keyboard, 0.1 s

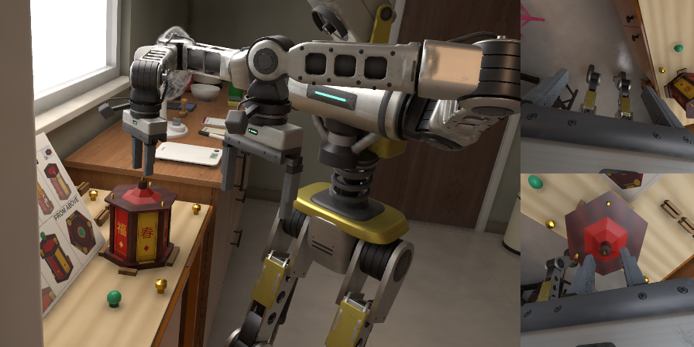R -218 414 1061, 0 100 0, -68 0 73, 38. L 29 301 702, 0 100 0, -75 0 66, 110. Base. Camera 1373, 4 35 94, 99 -12 0

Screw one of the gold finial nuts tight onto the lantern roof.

R> a11 r4 w15 q7
